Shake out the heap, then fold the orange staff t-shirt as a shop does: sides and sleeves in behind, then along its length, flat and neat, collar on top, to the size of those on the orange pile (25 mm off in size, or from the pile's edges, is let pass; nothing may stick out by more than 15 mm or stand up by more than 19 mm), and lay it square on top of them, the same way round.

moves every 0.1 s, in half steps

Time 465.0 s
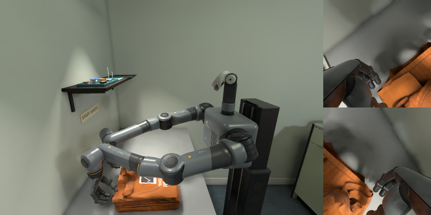C517 R439652452566571525426567503041t517518623i526575624m506576624r485575621e510589470 L441652394567574503574433503041t517482623i526425624m506425624r485425621e514597369

R487482505500500507500e490486543 L490484494
R496482509 L497480499
R501478506499500498500 L502476499
R504474502501500497500 L503474494501500497500
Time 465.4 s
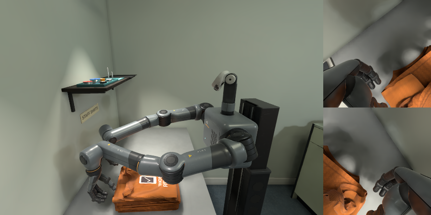C517 R437648454564573525424565503041t517518623i526575624m506576624r485575621e508586476 L440648393565576503576435504041t517482623i526425624m506425624r485425621e514595368

R507468500501500497500 L506470494500500496500
R512466505500500496500 L510466497500500496500
R514462508500500496500 L515462498
R519460505 L520458498501500497500e505484469
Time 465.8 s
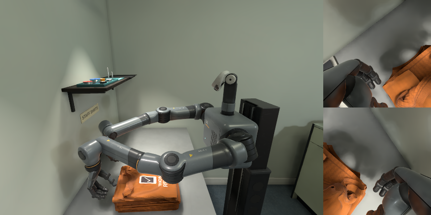C517 R439640454565571525426567503041t517518623i526575624m506576624r485575621e507582481 L442640392567574503574433504041t517482623i526425624m506425624r485425621e515593366

R524458502501500497500 L526460497501500495500
R527458503500500496500 L527460498
R525464504 L525466499501500497500
R521474504501500497500 L521474500
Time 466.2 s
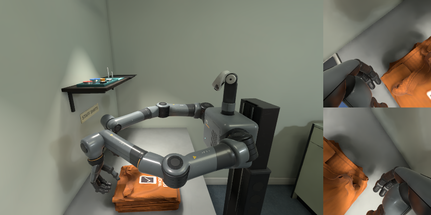C517 R444632455567570525427568503041t517518623i526575624m506576624r485575621e506577492 L447632391569573503573431503041t517482623i526425624m506425624r485425621e516590359

R515482503 L514482501499500498500
hold
hold
L500500500
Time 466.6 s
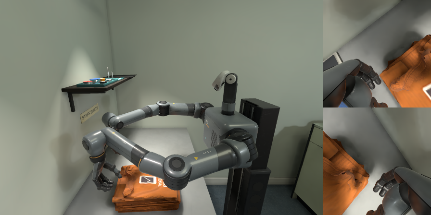C517 R446629455567570525427569504041t517518623i526575624m506576624r485575621e506576494 L449629391569572503572431504041t517482623i526425624m506425624r485425621e517590357

hold
hold
Ri500502501m500500501
Rt500493501i501509502m500505501r500502500
Rt500482501i502518502m500515502r499510501
